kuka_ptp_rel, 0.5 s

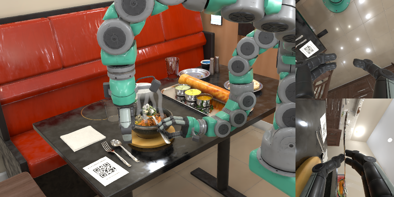R joints -47 22 8 30 -42 -33 -22, 458 416 101, 28 95 15, -24 -8 97, 0, tips 0 -7 145, 12 6 145, -12 6 146. L joints 37 0 29 17 -60 34 -83, 134 706 331, 0 0 -100, -90 44 0, 36, tips 0 27 129, 12 -26 131, -12 -26 130. Camera -463 977 711, 80 -44 -41, -51 -86 -7

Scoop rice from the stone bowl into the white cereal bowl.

; hold
